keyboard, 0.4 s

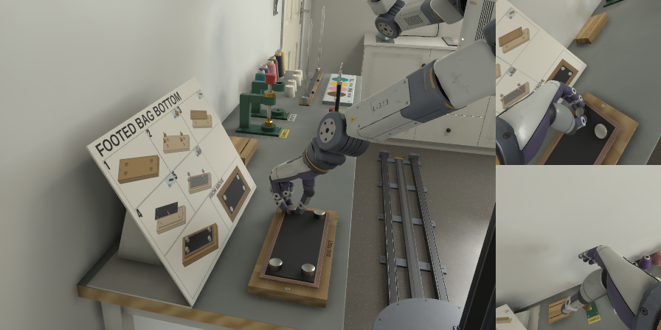R 118 56 1393, -53 57 -62, -71 11 70, 96, tips 15 -12 123, 21 106 124, 4 106 125, -13 107 122, -28 104 102. L 101 472 790, 0 100 0, 75 0 -66, 15, tips 15 -32 124, 24 -61 124, 6 -62 125, -10 -42 56, -22 -41 51. Base. Camera 515, 1 43 90, 100 -2 0

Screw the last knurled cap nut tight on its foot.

L> a1 s1 k1 e10 x15 index -1 1 1
